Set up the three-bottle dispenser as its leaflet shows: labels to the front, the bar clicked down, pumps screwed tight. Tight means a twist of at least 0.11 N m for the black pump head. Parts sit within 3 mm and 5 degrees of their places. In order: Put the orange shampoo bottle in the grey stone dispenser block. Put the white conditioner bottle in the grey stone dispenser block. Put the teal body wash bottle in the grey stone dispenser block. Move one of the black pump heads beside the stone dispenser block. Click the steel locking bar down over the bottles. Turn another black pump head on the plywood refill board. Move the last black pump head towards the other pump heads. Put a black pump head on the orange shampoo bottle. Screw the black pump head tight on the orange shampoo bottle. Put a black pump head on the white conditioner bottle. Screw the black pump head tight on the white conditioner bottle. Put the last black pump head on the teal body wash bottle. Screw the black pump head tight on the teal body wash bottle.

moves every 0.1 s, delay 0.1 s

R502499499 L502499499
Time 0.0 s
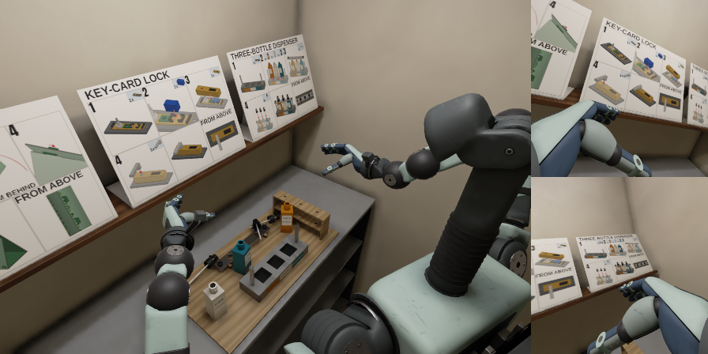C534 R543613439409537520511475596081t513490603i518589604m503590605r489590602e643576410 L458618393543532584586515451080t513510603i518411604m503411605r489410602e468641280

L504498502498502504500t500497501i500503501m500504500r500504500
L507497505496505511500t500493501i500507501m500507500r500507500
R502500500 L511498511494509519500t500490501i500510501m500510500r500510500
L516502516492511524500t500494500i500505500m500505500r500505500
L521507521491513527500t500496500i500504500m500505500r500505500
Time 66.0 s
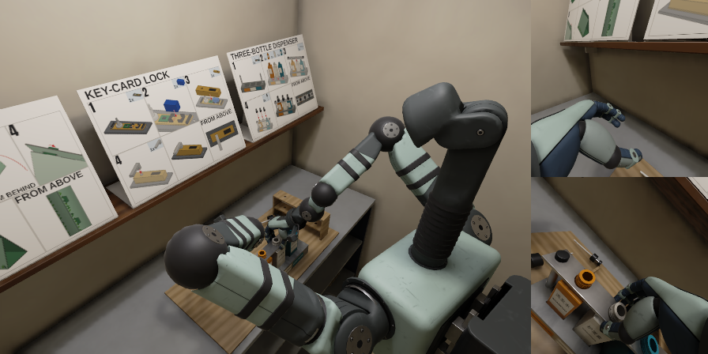C534 R507681423491599492422498562034t513515604i517561605m503561605r490561602e580589430 L446659391469564570591500540047t513491604i520431605m505431605r492466555e477586325

R502498500
R503495501t500501500i500501500m500502500r500502500
R505492502t500500499i500501500
R511492505t500496500i500504500m500504500r500505500
R517494508t500495500i500506500m500506500r500506500
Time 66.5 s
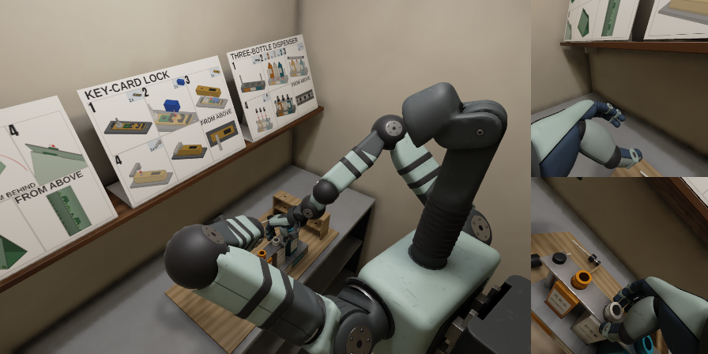C534 R509679425491599492422498562038t513513604i517564605m503564605r490564602e583587430 L446659391469564570591500540047t513491604i520431605m505431605r492466555e477586325

R520496506m500504500
R519497501m500502500
R516498496
R512501493t500501500
R507504494
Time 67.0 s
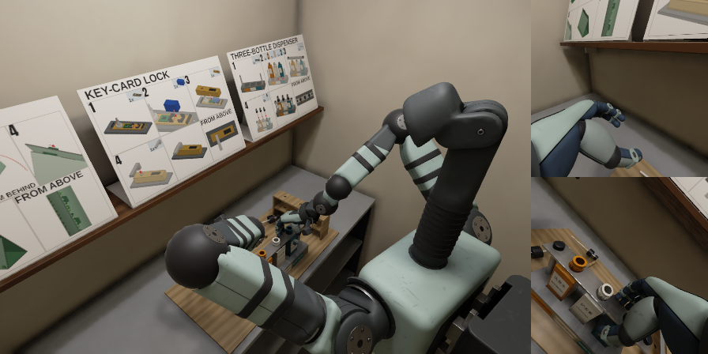C534 R518678425491599492422498562046t513509604i517568605m503568605r490569602e589584432 L446659391469564570592500540047t513491604i520431605m505431605r492466555e477586325

R503507498
R502509500
R501509500
R502511499m500502501
R503513499m500503502r500501500
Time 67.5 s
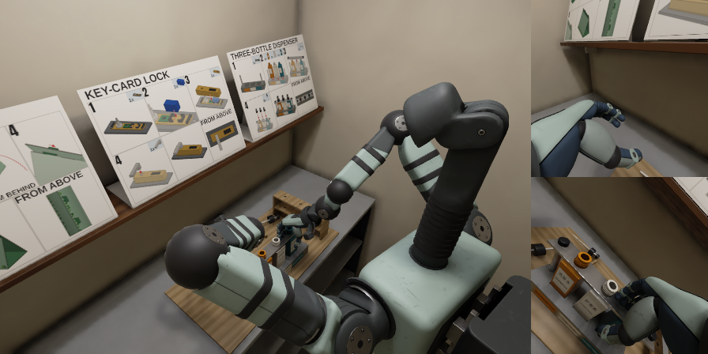C534 R518680425489599494422496562044t513510604i517568605m503567603r490568602e587586432 L447659391469564570591500540047t513491604i520431605m505431605r492466555e477586325

R503514499498499498500m500503503
R503512499m501504503
R503506499m501504504
R503498499m500505504r500502501
R502487499m500505504
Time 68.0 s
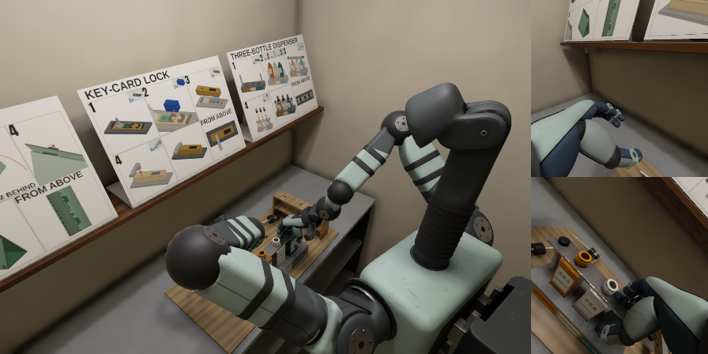C534 R518680425490599493422497562045t513510604i517569605m504567605r490569602e588585432 L446659391469564570592500540047t513491604i520431605m505431605r492466555e477586325

R501477499r499500500
R502472498m500500499r500499500
R503474498m500498498
R502484499m500498498
hold
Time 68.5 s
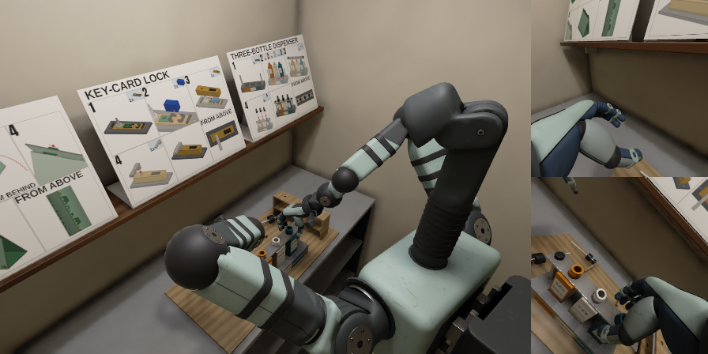C534 R519668424491599492421498562046t513510604i517569605m504569605r490569602e595579429 L447659391469564570591500540047t513491604i520431605m505431605r492466555e477586325

R500499501m500499500
hold
hold
hold
R508492507499509502500 L503496504493503501500t500502500i500497500m500497500e507492505
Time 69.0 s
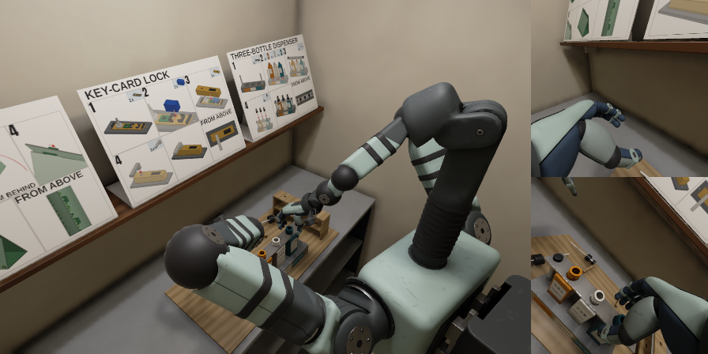C534 R518668425491599492421498562046t513510604i517569605m504569605r490569602e595579429 L446659391469564570591500540047t513491604i520431605m505431605r492466555e477586325

R516484516498518504500e514494500 L503494510485506503500e514485512
R527480527497524507500 L505497517479509504500e515487523
R535481538497527509500 L506505523475511504500
R539484543497528510500 L507512529473512503500
R539487543498527510500 L506517531473513503500
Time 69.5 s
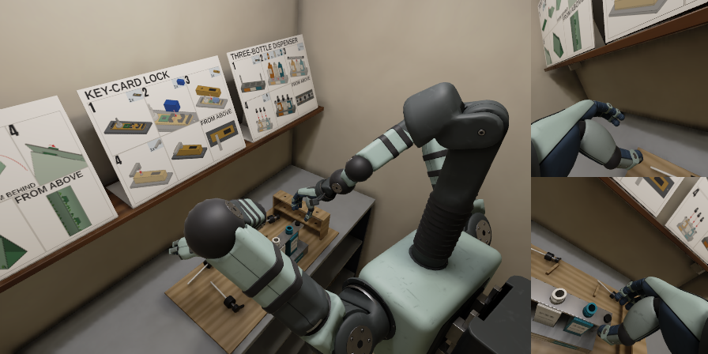C534 R532659441475597493456495590046t513510604i517569605m504568605r490569602e609576431 L448661400475586544596517520051t513493604i520429605m505428605r492466555e484581339

R538489543499525510500 L506522531474514503500
R539490542499524511500 L506525531474514502500
R540492542500524513500 L506527531474514502500
R540494542500524514500e532513511 L507529531474515502500
R539496543501523514500e530516512 L506530529475515501500
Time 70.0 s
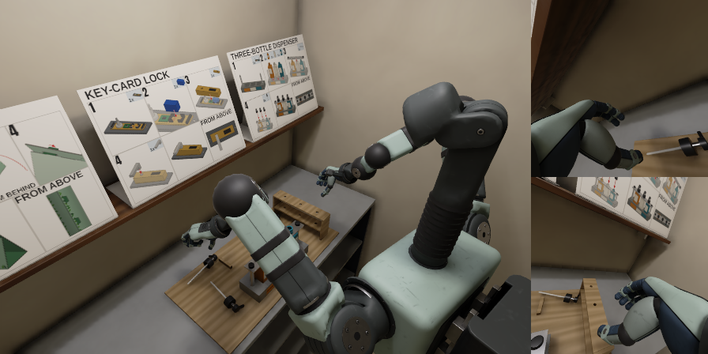C534 R552654466453588508503493600046t513510604i517569605m504568605r490569602e628579435 L451676417479598503596521484052t513493604i520429605m505428605r492466555e490589364

R539499543502523515500e528518511 L505533528475516500500
R538503541503524517500e524520511 L504535525475516499500
R535507538503524519500 L503536522476516499500
R527511528503521517500 L501532515480514499500
R518513517504516514500 L500525507485511499500
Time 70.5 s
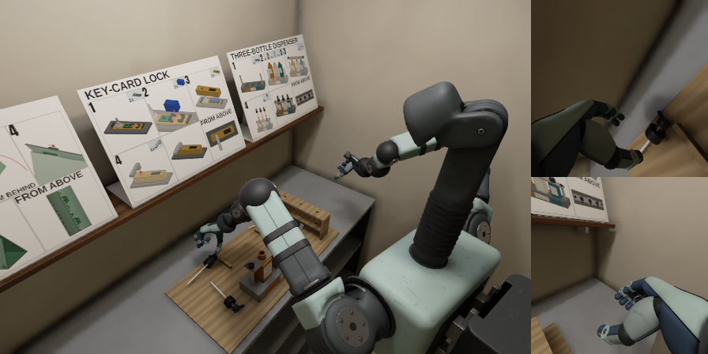C534 R570657489437570535547498588046t513510604i517569605m504568605r490569602e641589441 L452694429477591465587504451052t513493604i520429605m505428605r492466555e499607384

R508508506503509508500 L498514501492506500500
R501502500
hold
L501498498
hold
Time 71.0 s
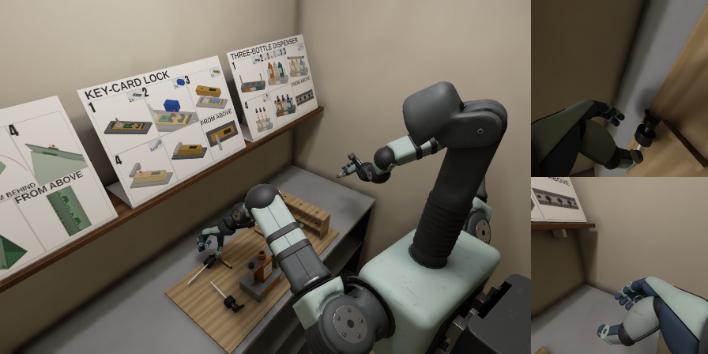C534 R572659491435564541554500584046t513510604i517569605m504568605r490569602e639590443 L452698430475588460584500446052t513493604i520429605m505428605r492466555e500611386

hold
R498500498
hold
R498499497
hold
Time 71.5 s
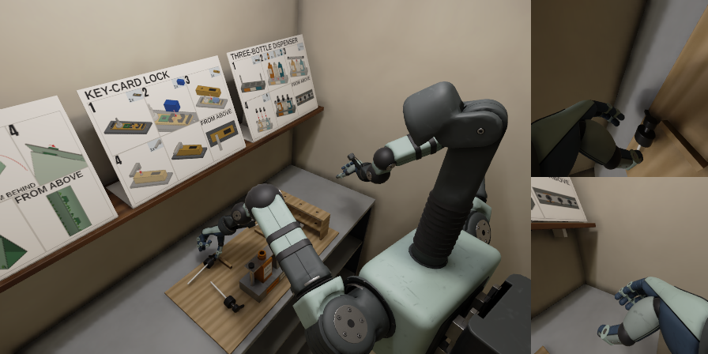C534 R572659491435564541554500584046t513510604i517569605m504568605r490569602e638590443 L452698430475588460584500446052t513493604i520429605m505428605r492466555e500611386

hold
hold
L497510497500501500500
L495521495t500498500i500502500m500502500
L495524493500501500500t500495500i500505500m500505500
L496521494t500495500i500505500m500505500
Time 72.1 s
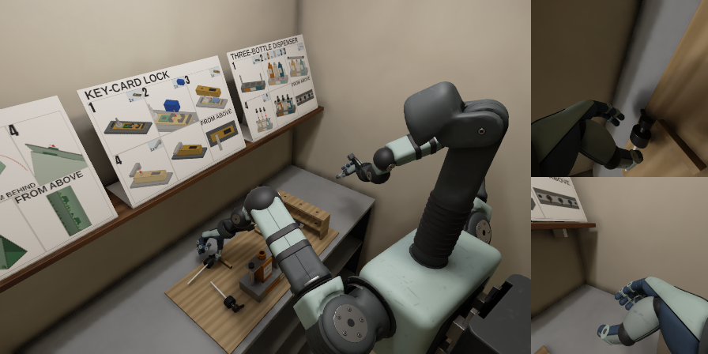C534 R572659491435564541554500584046t513510604i517569605m504568605r490569602e638590443 L451704429475588460584500445050t513492604i520430605m505429605r492466555e499615387

L497513496t500495500i500505500m500505500
Lt500496500i500505500m500505500
L500499498t500496500i500505500m500505500
Lt500496500i500505500m500505500
Lt500496500i500505500m500505500
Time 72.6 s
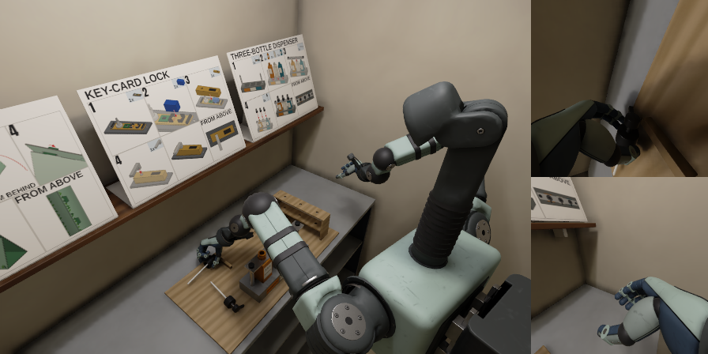C534 R572659491435564541554500584046t513510604i517569605m504568605r490569602e638590443 L450708428474588460584500445035t513485605i520438605m505437605r492466555e498618387

R500499499 Lt500496500i500505500m500506500
Lt500501500i500505500m500506500
Lt500497499i499501499m500502499
Lt501488498i499503499m500504498r500500499
Lt502479495i499506498m500506497r500500497
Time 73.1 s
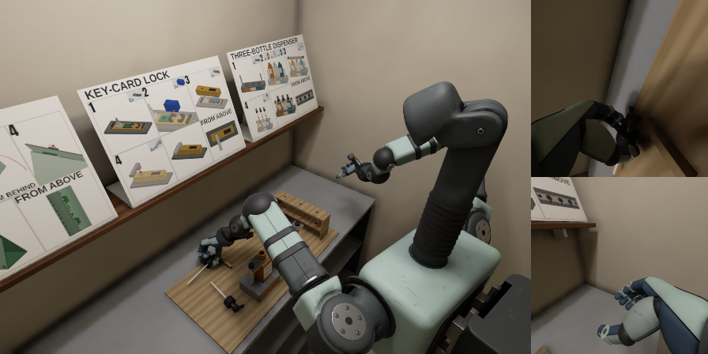C534 R572659491435564541554500584046t513510604i517569605m504568605r490569602e638590443 L450708428474588460584500445029t513484605i520442605m505442606r492466555e498618387

Lt501478494i499508498m500509496
Li499510498m500510497
Lr500500498
L499500498m499510497r500500498
Lt502481495m499511496r500500498
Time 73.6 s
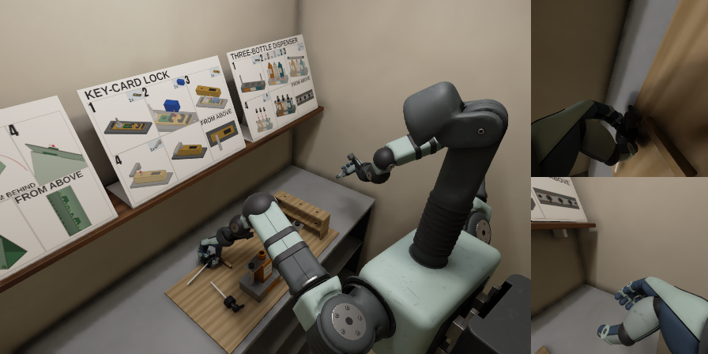C534 R572659491435564541554500584046t513510604i517569605m504568605r490569602e638590443 L450708428474588460584500445027t512481604i520442605m506441605r492466552e498618387

hold
Lr500500498
hold
L500496498
L500490498r500499498
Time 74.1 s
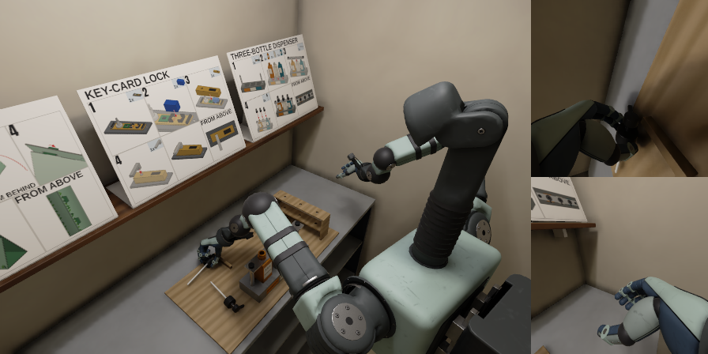C534 R572659491435564541554500584046t513510604i517569605m504568605r490569602e638590443 L450708428474588460584500445027t513481604i520442605m505442605r492466549e498617387

L499483498500503499500
L500477498499508498500
L500476497498516497500
L500479495497524496500r500499500
L499483494497528495500
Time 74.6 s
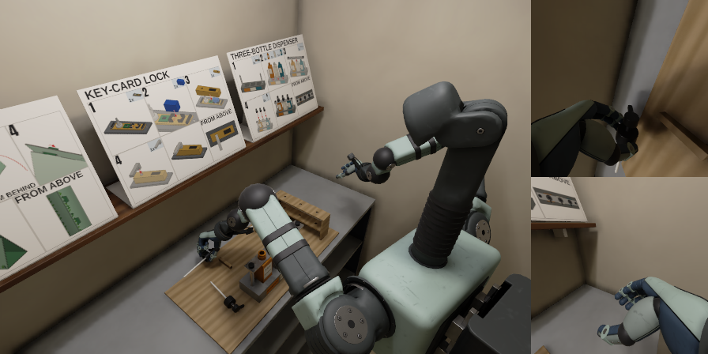C534 R572659491435564541554500584046t513510604i517569605m504568605r490569602e638590443 L450698427471588463572495431027t513481604i520442605m505442605r492465547e495603379

L499485493498530496500e480476470
L499487493499530498500e480480469
L499489493500530499500e481485470
L499493493501530500500e481491471
L499499492502530502500e480498473
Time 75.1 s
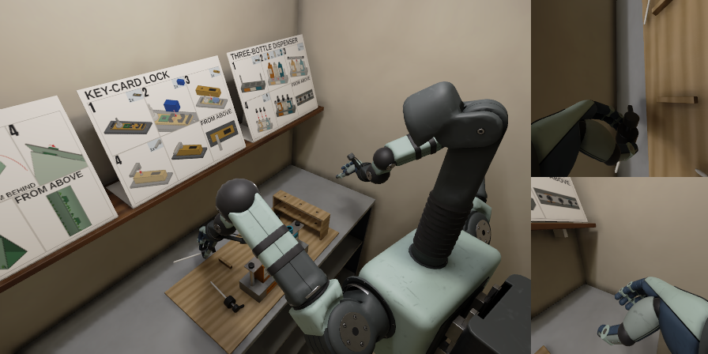C534 R572659491435564541554500584046t513510604i517569605m504568605r490569602e638590443 L449691424458589481524490403027t513481604i520442605m505442605r492464547e485593362

L499509492503530503500e477508477
L499522493504529504500
L499531494504524504500
L499533496504516503500
L500527498502509501500
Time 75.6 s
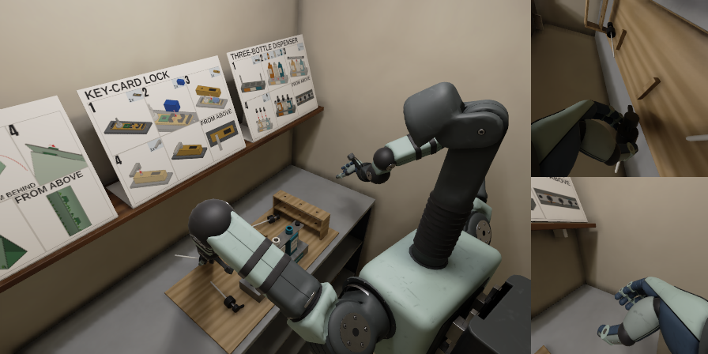C534 R571659491435564541554500584046t513510604i517569605m504568605r490569602e638590443 L448702422450586509475496403027t513481604i520442605m505442605r492464547e474602355

L500518498
L501509499
hold
hold
L501500499
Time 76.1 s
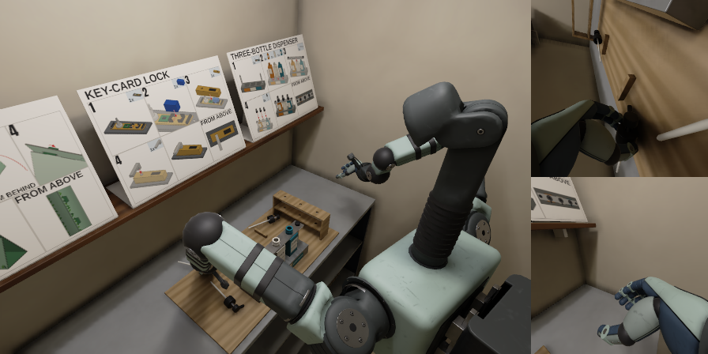C534 R572659491435564541554500584046t513510604i517569605m504568605r490569602e638590443 L448709422450586512470496405026t513481604i520443605m505442605r492464547e472606356

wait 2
L501499499t501485497i499507498m500507498
Lt500495499i500502499m500503499
Lt500501500i500499500m500499500
hold
Li500499500m500499500
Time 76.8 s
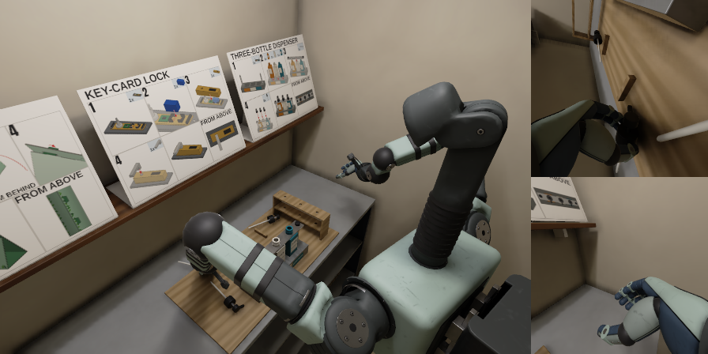C534 R571659491435564541554500584046t513510604i517569605m504568605r490569602e638590443 L448709422450586512470496405030t513484604i520441605m505441605r492464547e472606356

L501497499t500500499i500499500m500499500
L503490499t500502500i500497500m500497500
L505482499
L508470502502497497500t500505500i500494500m500495500r500501502
L512461507503494493500t500507500i500492500m500493500r500501504
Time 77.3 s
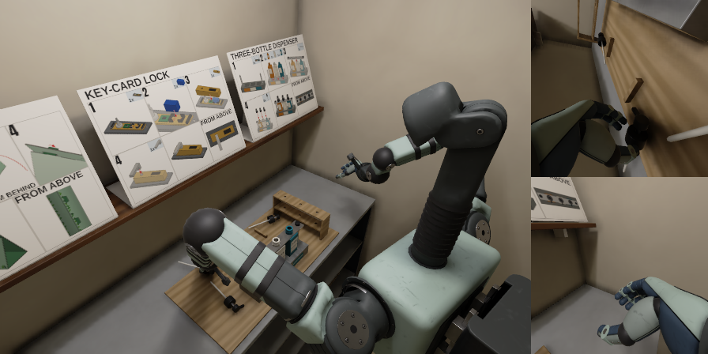C534 R571659491435564541554500584046t513510604i517569605m504568605r490569602e638590443 L450701422452587513472498404036t512486604i520437605m505437605r492465548e474600354

L521462518505491488500t500508500i500491500m500492500r500502505
L529469529506488484500t500505500m500494500r500501505e509489503
L533478536506487483500r500500504e508498512
L535485539505487483500
L536492539505488483500
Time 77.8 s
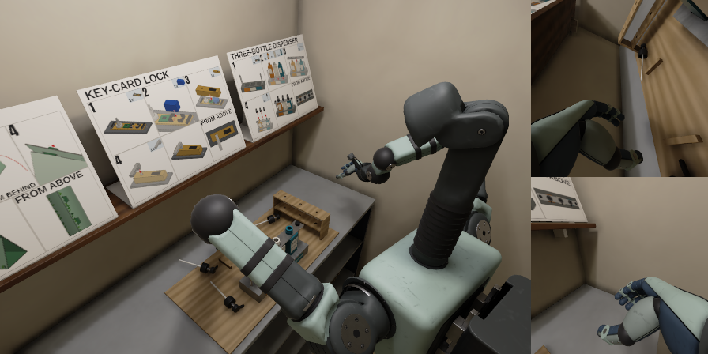C534 R571659491435564541554500584046t513510604i517569605m504568605r490569602e638590443 L465687439474596514495513401052t512493604i520429605m505429605r492466555e480594357

L537496538505488483500r500500501
L537500538505488483500
L537502538505489483500
L536505539505489483500
L535508538505489482500
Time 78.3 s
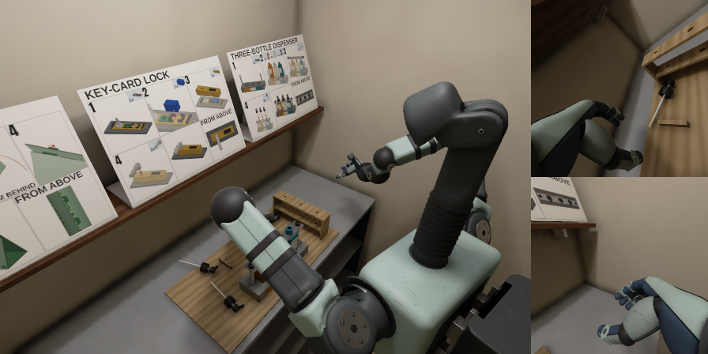C534 R572659491435564541554500584046t513510604i517569605m504568605r490569602e638590443 L486687462502598521522520404052t512493604i520428605m505429605r492466555e486602371

L535513537505489481500
L533516535504489482500
L526519527504490484500
L518518518503492486500
L509511509502495492500
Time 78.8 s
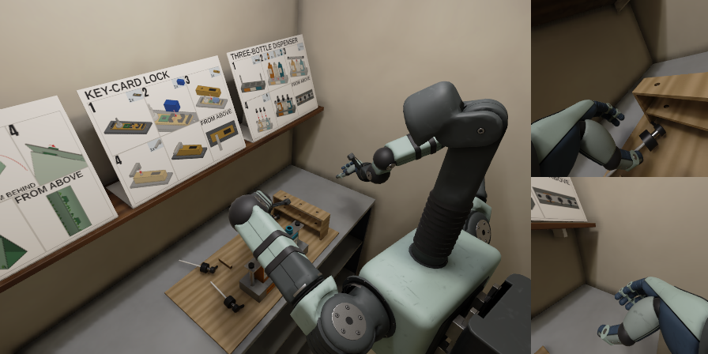C534 R572659492435564541554500584046t513510604i517569605m504568605r490569602e638590443 L502697480528591530545515412052t512493604i520428605m505429605r492466555e491619383

hold
hold
hold
hold
hold
L500507501
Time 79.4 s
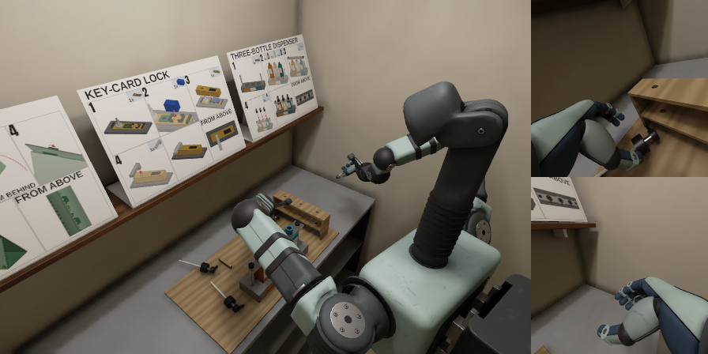C534 R572659491435564541554500584046t513510604i517569605m504568605r490569602e638590443 L503697480529590531547515413052t512493604i520428605m505429605r492466555e492620384

L501515502
L503518503
L503517502t500497500i500502500m500502500
L502516501t500494500i500505500m500505500
L501514501501500500500m500505500
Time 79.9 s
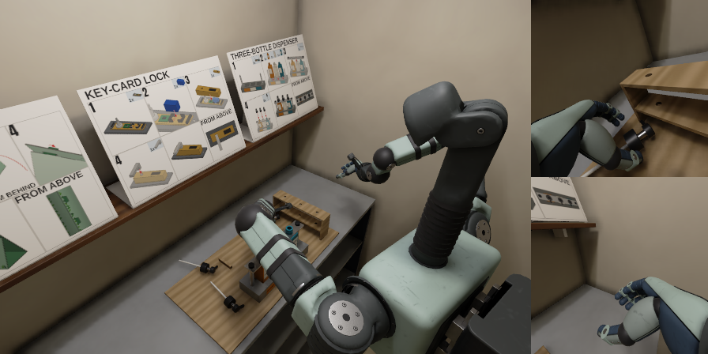C534 R572659491435564541554500584046t513510604i517569605m504568605r490569602e638590443 L504706482529590531547515413050t512492604i520429605m505430606r492466555e494628386

L502509500t500495500i500505500m500505500
Lt500496500i500505500m500505500
Lt500496500i500505500m500505500
Lt500496500i500505500m500506500
Lt500496500i500505500m500506500
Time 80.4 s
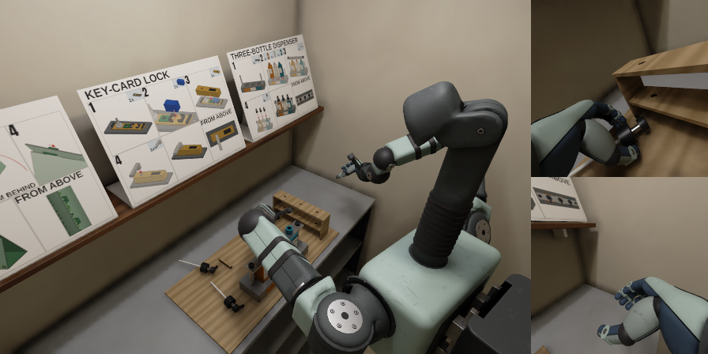C534 R572659491435564541554500584046t513510604i517569605m504568605r490569602e638590443 L505709483529590532547516413035t513485604i520438605m505438606r492466555e495630387

Lt500496500i500505500m500506500
Lt500501500i500505500m500501500
Lt500496500i499502500m500502499
Lt501487498i499505499m500506498r500500498
Lt502479495i499508497m500509496
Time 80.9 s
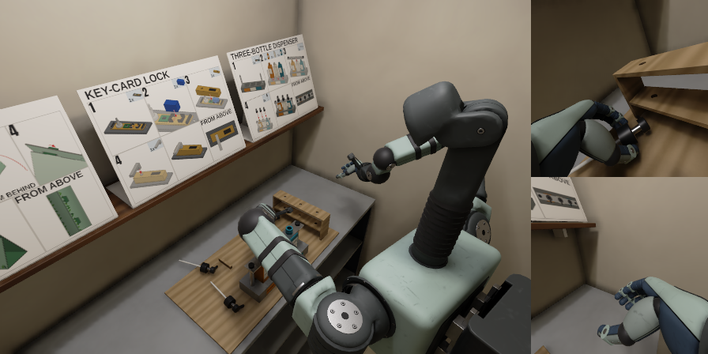C534 R572659491435564541554500584046t513510604i517569605m504568605r490569602e638590443 L505709483529590532547516413029t512484605i520442606m505442606r492466555e495630387

L499498498t502479494i499509497m499509496r500500497
L497493495t502479494i499511497m499511496
L494487491r500500498e490491493
L492479489500501499500r500500498e487485490
L488473487498503499500r500500498e486481488
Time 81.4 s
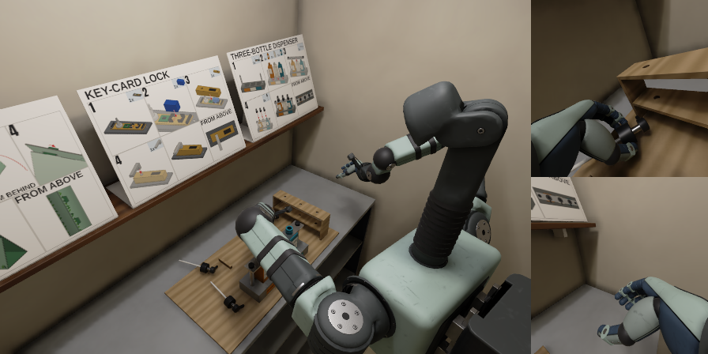C534 R572659491435564541554500584046t513510604i517569605m504568605r490569602e638590443 L503705481529590532547515413027t513482604i520442605m505443605r492466552e491625384

L478473478494511499500e481478482
L467479469490519498500r500500498
L460488463490521497500
L458498460491521497500
L458508459491522497500t501479494r500499498
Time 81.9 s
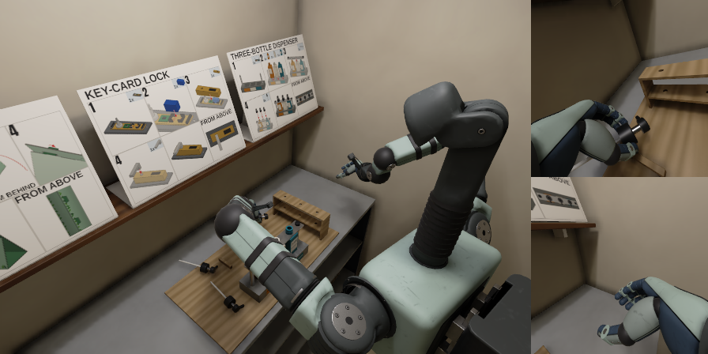C534 R572659491435564541554500584046t513510604i517569605m504568605r490569602e638590443 L488695465538592510522502402027t513482604i520442605m505443605r492466549e480618372

L461515462492522496500
L470524470493518496500
L480530480495514497500
L492525490497508498500r500499499
L499516495
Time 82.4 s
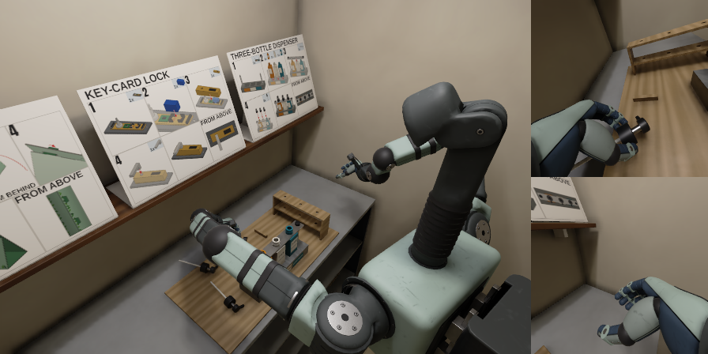C534 R571659491435564541554500584046t513510604i517569605m504568605r490569602e638590443 L472707449544589485489489401027t512482604i520443605m505443605r492465547e477634372

hold
L502501498
hold
L501501499500500500500
hold
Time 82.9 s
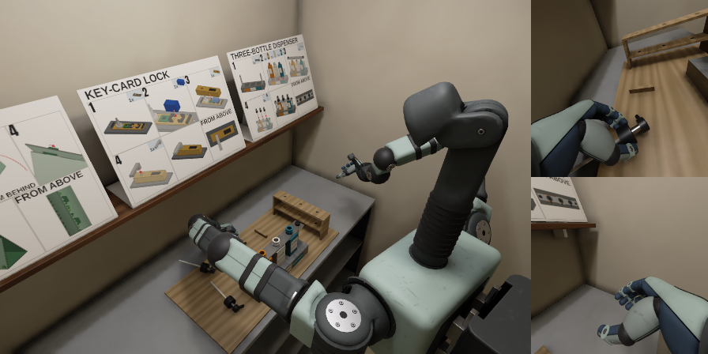C534 R572659491435564541554500584046t513510604i517569605m504568605r490569602e638590443 L472709449544589485488489401027t512482604i520443605m505443605r492464546e478636372

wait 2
Rt500497501i501503501m500501500r500499499
Rt500491501i501510501m500507501r500487496
Rt500485500i502516500m501514501r501471481
Rt500483498i502515498m501518499r502469465
Ri501510498m501514499r502480460 Lt502479494m500509497
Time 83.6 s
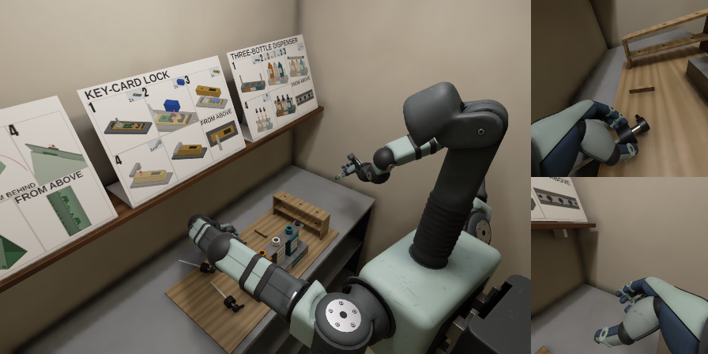C534 R572659491435564541554500584069t513499605i519583606m504579607r490546590e638590443 L472709449544589485488489401027t512482604i520443605m505443605r492464546e478636372

Rm501508499
hold
L502501498
Rr500500499
hold
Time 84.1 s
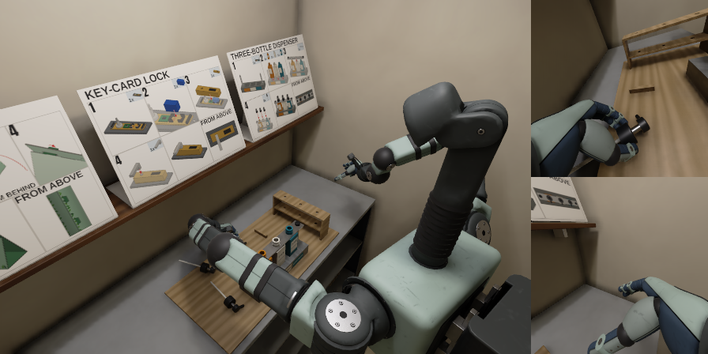C534 R572659491435564541554500584081t512490603i520588605m505590605r492534556e638590443 L472709449544589485488489401027t512482604i520443605m505443605r492464546e478636372

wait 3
Rt500507502i500497501m500498500 Lt501486497i499506499m500506499
Rt500511502i500494501m500494500 L501500499t500497500i500502500m500502500
Rt500513501i500491500m500491500 Lt500501500i500499500m500499500
Rt500512500i500491500m500490500
Rt500509500m500489500 Li500499500m500499500
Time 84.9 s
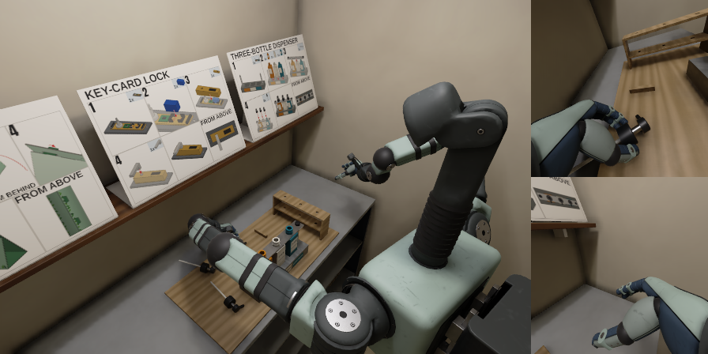C534 R572659491435564541554500584063t513504605i519577606m505581605r492534556e638590443 L472709449544589485488489401030t512485605i521442605m506442605r492464546e478636372

R500498498500499499500t500503500i501499499m500495500 L501497498t500500499i500499500m500499500
R497495496500494494500i501498500m500495500 L500490499t500503500i500496500m500496500
R493492492500488488500i500497500m500497500 L497483499500499500500t500507500i500492500m500492500r500501503
R488489487501482482500t500502500i500499500m500499500 L496475497498492501500i500491500m500491500r500501504
R482489482502478478500t500510499i500497500m500497499r500500498 L495470493497484502500t500503500r500500505
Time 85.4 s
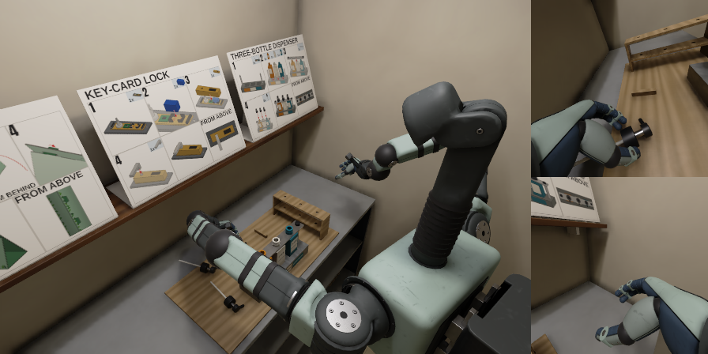C534 R568657488441574531538491592054t513507605i520574606m505573605r492534556e641588441 L471703449544589486493487401043t512490604i521434605m506434605r492465549e476629371

R478491478504475477500t500500499i500499500m500499500r500500499 L494471489496477503500i499497500r500501505
R475494475504474478500t500503500i500498500m500497500 L493476484495471503500r500501504
R474497473505474479500t500495500m500500501r500500501 L493479481496469502500r500501503
R473497472506473480500m500501500e483492498 L493479480498469502500e495469473
R472499471507473481500m500501500e481493499 L492479478499469502500r500500501e496474473
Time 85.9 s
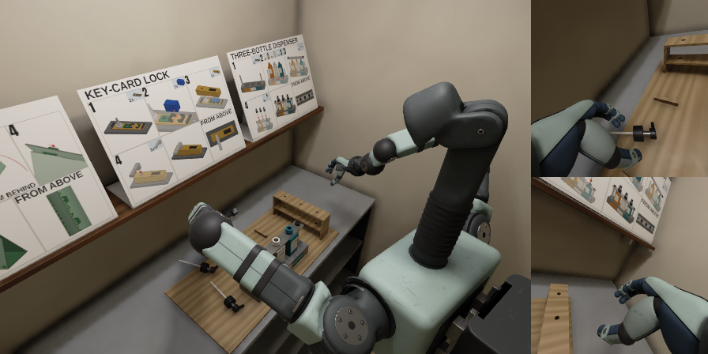C534 R556654474464592516483477596050t513509604i520572606m505571606r492534555e635582437 L467690441543590503545482412047t512491604i520431605m506431605r492466555e473606357

R472501470508473481500e478493498 L492479477500470502500r500500501
R471502469508472482500 L492479476502470502500
R471502469509472484500 L492479475504469502500
R472503469510472485500 L492480474506469502500
R472504469511471486500 L492480474507470502500
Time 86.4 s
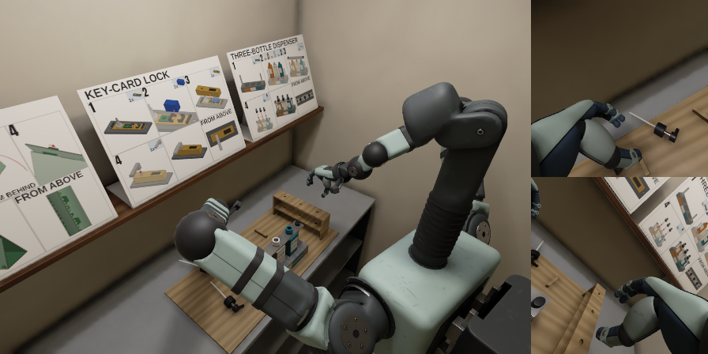C534 R541656458486597520431476568052t513507604i520572606m505572605r492534556e622578435 L462679429530590531586488451047t512491604i520431605m506431605r492466555e474594343

R472505469512471487500 L491480473509470502500
R473506469513471488500 L491481472510471502500
R474508469513471490500 L491481471511472502500
R476509470513471491500 L491481471513472503500
R477510472514471492500 L491481469515472504500
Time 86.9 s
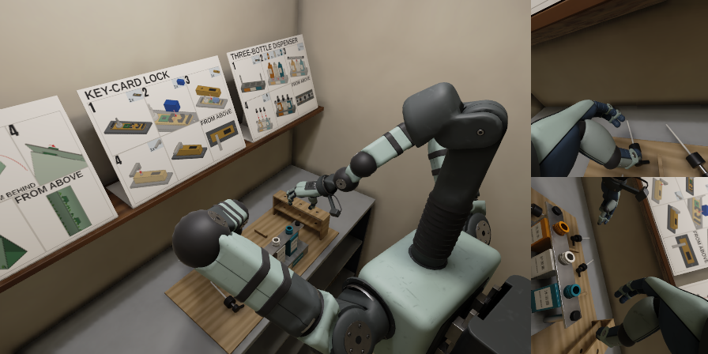C534 R526659441491592538402484515052t513507604i520572606m505572605r492534556e609577432 L455668414501582558600498502047t512491604i520431605m506431605r492466555e477586335

R478511474515470493500e480509505 L490481467515473504500
R481513475516470494500e482511508 L487481464515476504500
R485515478516471496500 L485482461514480504500
R489515484514476497500 L486491464508488502500
R493513489511481498500 L489500471
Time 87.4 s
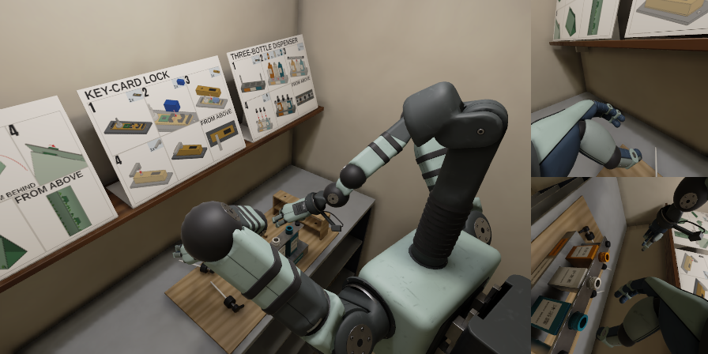C534 R516667430474579555408497460052t513507604i520572606m505572605r492534556e599582435 L447659395470565570592499539047t512491604i520431605m506431605r492466555e481582330

R497507495506489499500 L493503483
L499501494500500500500
L502499500
hold
hold
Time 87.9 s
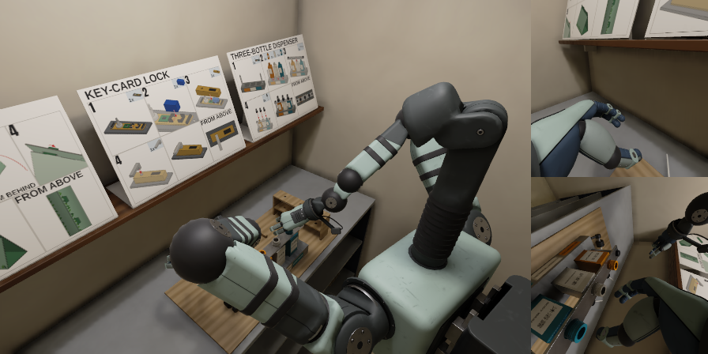C534 R514668429469577556412500452052t513507604i520572606m505572605r492534556e599583436 L445659391470564570592499540047t512491604i520431605m506431605r492466555e479583326

hold
hold
R502499499 L502499500
hold
hold
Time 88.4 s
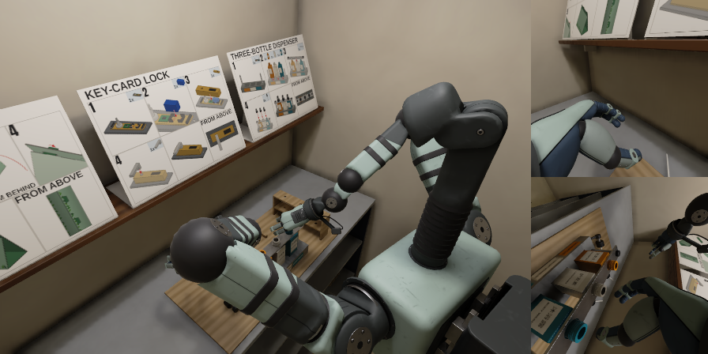C534 R514668428469577556412500452052t513507604i520572606m505572605r492534556e599583436 L445659391470564570592499540047t512491604i520431605m506431605r492466555e479583326

hold
hold
B500504504
B499514517
B497528534
B495539549
